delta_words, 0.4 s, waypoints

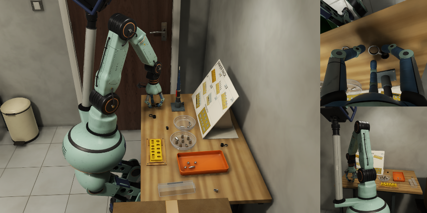R -34 955 1423, 1 100 0, 70 0 71, 44, tips 0 -30 146, 26 15 147, -26 15 147. Base. Camera 987, 0 56 83, 100 0 0

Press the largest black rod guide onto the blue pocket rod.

R down 15 tipaway 0 close 1t500500500i500500500m500500500 B500500500
